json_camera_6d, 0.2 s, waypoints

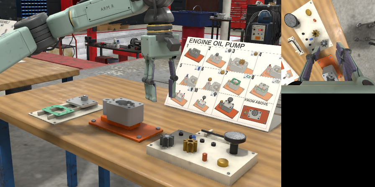R 54 -3 865, 4 98 21, -92 12 -37, 48. Base. Camera 420, 1 -96 -28
{"arm": {"position": [0.054, -0.003, 0.865], "rotation": [0.392, 0.178, -0.903, -0.919, 0.123, -0.375], "gripper": 0.048}, "base": [0.000, 0.000, 0.000]}

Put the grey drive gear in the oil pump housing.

{"arm": {"position": [0.066, 0.032, 0.896], "rotation": [0.446, 0.244, -0.861, -0.895, 0.110, -0.433], "gripper": 0.048}, "base": [0.000, 0.000, 0.000]}
